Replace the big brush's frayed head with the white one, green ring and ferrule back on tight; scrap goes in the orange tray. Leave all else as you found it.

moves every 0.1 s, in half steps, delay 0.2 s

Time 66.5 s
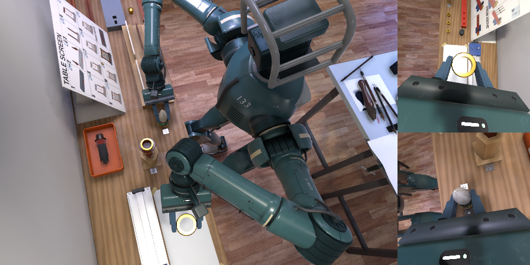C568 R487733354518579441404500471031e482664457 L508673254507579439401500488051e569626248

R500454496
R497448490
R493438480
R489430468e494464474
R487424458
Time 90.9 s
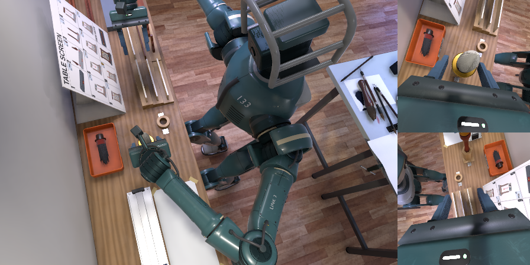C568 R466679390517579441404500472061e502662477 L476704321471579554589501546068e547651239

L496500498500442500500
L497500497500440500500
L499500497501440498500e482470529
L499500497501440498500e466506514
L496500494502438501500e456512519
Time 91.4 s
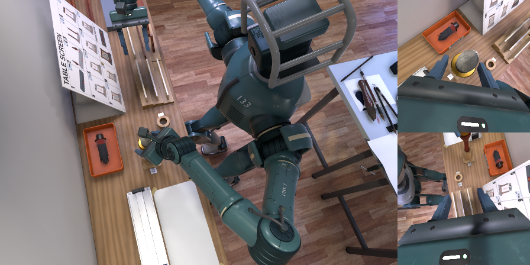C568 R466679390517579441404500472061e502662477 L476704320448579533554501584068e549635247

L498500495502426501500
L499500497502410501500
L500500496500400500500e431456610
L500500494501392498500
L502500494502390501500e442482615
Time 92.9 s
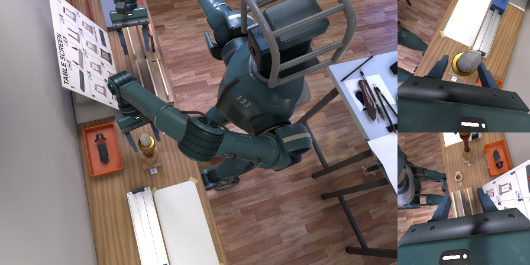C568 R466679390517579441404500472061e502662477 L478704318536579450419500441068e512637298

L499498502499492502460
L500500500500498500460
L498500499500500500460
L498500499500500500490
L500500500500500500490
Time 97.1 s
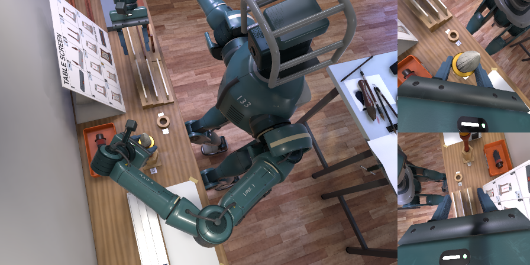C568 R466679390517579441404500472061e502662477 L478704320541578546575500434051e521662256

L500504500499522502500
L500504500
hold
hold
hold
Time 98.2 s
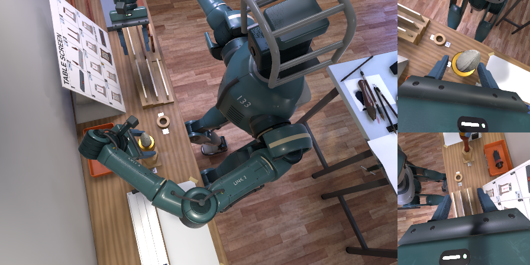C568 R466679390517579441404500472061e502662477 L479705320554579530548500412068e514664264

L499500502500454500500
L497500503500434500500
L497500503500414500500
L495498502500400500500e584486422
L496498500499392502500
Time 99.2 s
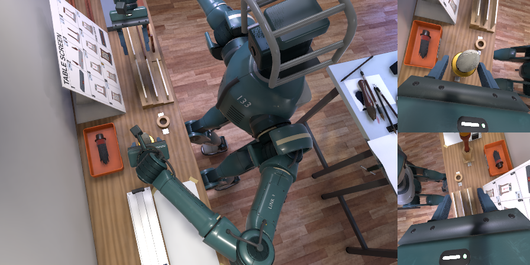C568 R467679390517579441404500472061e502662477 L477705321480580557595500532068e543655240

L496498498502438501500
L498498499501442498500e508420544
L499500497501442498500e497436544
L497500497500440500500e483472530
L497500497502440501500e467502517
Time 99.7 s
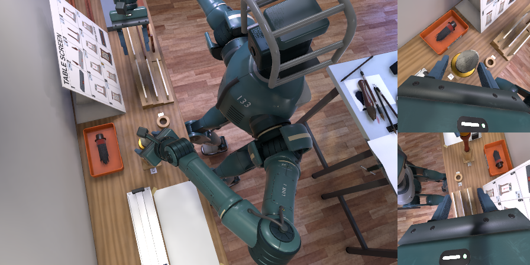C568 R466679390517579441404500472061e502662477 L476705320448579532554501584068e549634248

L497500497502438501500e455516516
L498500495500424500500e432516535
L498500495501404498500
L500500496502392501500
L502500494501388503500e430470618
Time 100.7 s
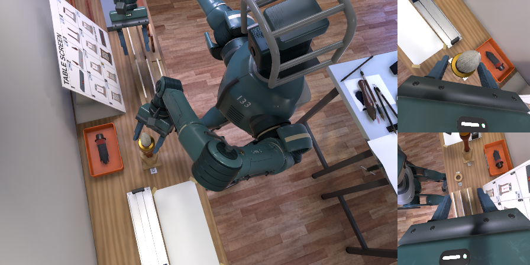C568 R466679390517579441404500472061e502662477 L476705317472579445411500546068e521630282

L505500498500392500500
L504498502499404502500e485516541
L504502502500420500500e491510529
L503500503501442503500
L502500501502462501460
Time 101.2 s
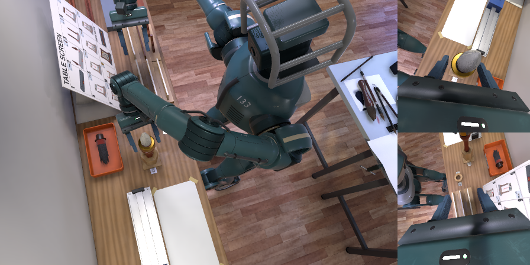C568 R466679390517579441404500472061e502662477 L478704318535578448417500445068e513635300

L500500500500480500460e498504504
L498500499500494500460
L500500500500500500460
L500500500500500500490
L500500500500500500490
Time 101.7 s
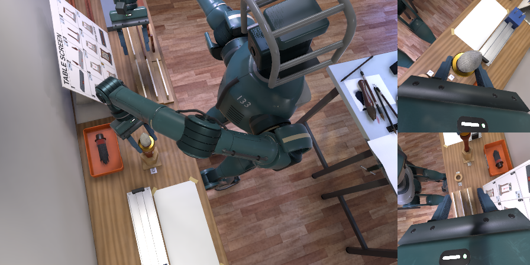C568 R466679390517579441404500472061e502662477 L478704318543578456428500430052e513636301

L500500500500500500490
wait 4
L500500500500512500500
L498500499500528500500
L498500499500552500500
L496500498500572500500
L494500498500588500500
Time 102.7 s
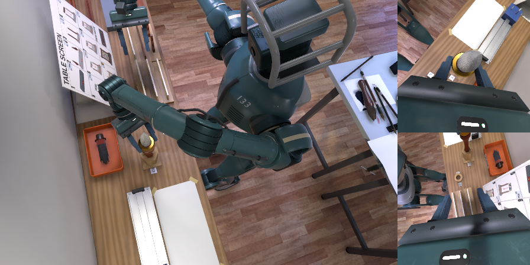C568 R466679390517579441404500472061e502662477 L478704318539578451422500438051e513635301

L494500498500600500500
L494500500500606500500
L493500501498606499500
L492500503498606499500
L494500504500606500500e547482418
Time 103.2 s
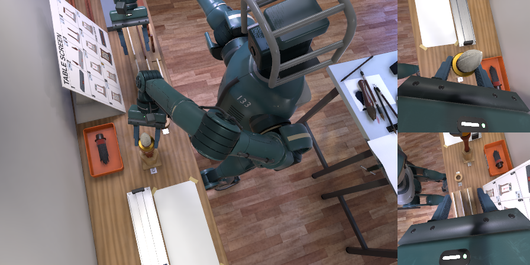C568 R467679390517579441404500472061e502662477 L477705317487579439402500520051e522625296

L496500505500604500500
L496500505498604499500
L498500506498604499500e559532382
L500500506498600499500
L500500506498586499500e553542412
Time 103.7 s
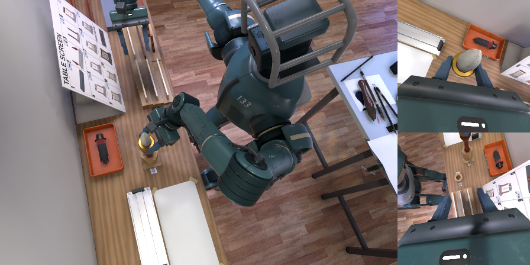C568 R466679390517579441404500472061e502662477 L476705319440579485476500597051e538625264

L500500504498572499500
L501500503498566499500
L501500503498562499500
L501500503497560501500
L502500501499560502500
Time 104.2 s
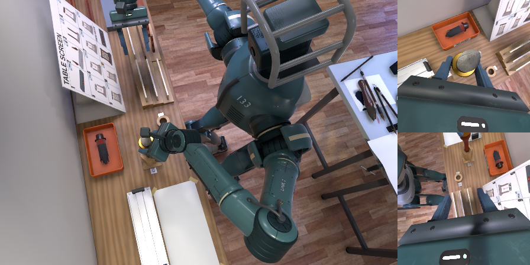C568 R466679390517579441404500472061e502662477 L476705320447579530549500587051e549637246

L502500501499562502500
L502502501497566501500
L502502501497564501500
L502502501498554504500
L502502501498544504500
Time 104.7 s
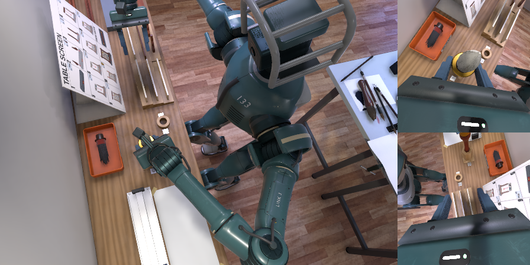C568 R466679390517579441404500472061e502662477 L477705320470579553586499550051e547651239

L502502501499540502500
L502502501499538502500
L502502501499538502500
L501502498499538502500
L501502498499538502500
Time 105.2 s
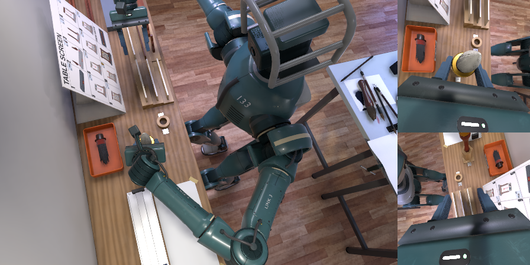C568 R466679390517579441404500472061e502662477 L477705321496579561600499509051e540658241

L503502499499536502500
L503502499499538502500e469498524
L501502498499536502500
L502502501499528502500
R500500500 L500500500500494500500
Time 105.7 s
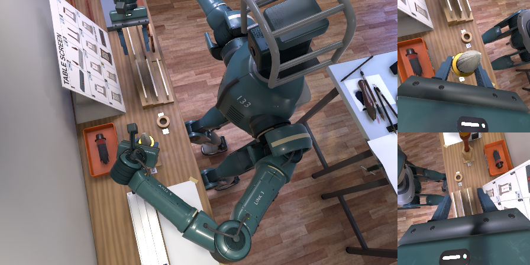C568 R466679390517579441404500472061e502662477 L478705320518579559596499471052e530661247

hold
hold
hold
hold
hold
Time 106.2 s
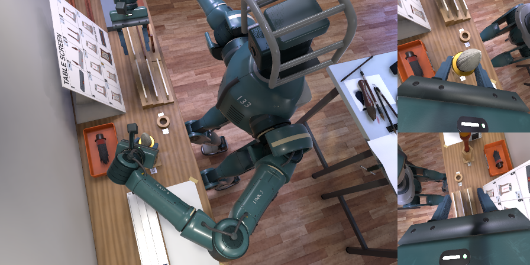C568 R467679390517579441404500472061e502662477 L478705320518579559596500471051e531661246

L500500500500500500521
hold
hold
hold
L500498500
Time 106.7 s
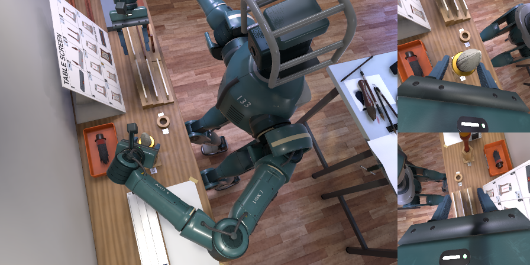C568 R467679390517579441404500472061e502662477 L478705320518579559596500471070e531661246

L500492496
L497484490
L494470483
L494458474
L498452462498500499500
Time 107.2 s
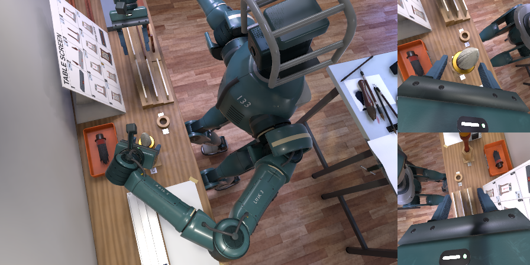C568 R467679390517579441404500472061e502662477 L477701318518579559596500471072e531660246

L504450452
L515452441495500502500e532476485
L527456433492500503500
L537458426490500503500
L541462422488500502500
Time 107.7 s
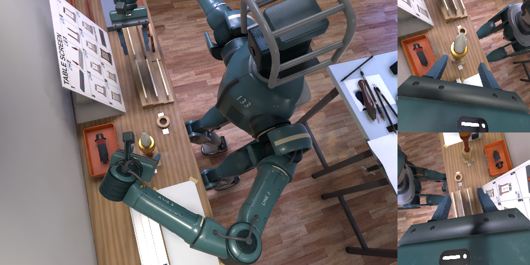C568 R466679390517579441404500472061e502662477 L479689306517581556596500471072e536656244

L538468429488500502500
L531474439491500501500
L522482457493502501500e525492491
L512488475e517490496
L506496490498500499500
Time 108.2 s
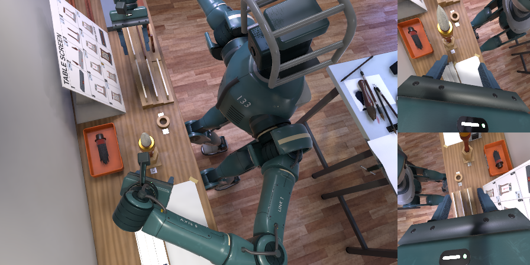C568 R467679390517579441404500472061e502662477 L488680287515586549596499472072e549653237

hold
hold
hold
hold
hold
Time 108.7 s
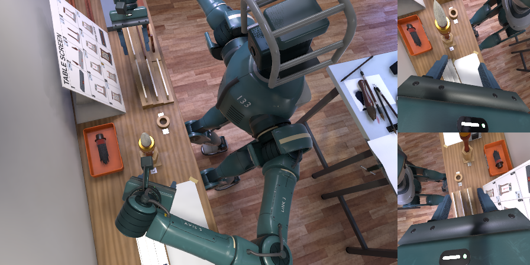C568 R467679390517579441404500472061e502662477 L490679285515587548596499471072e551652237

hold
hold
hold
hold
hold
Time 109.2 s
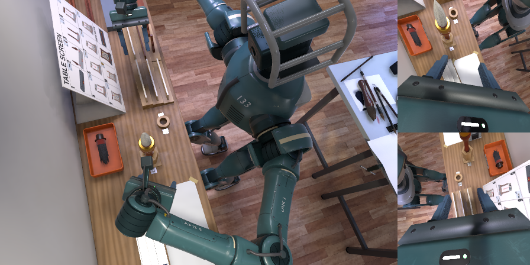C568 R467679390517579441404500472061e502662477 L490679285515587548596499471072e551652237

done
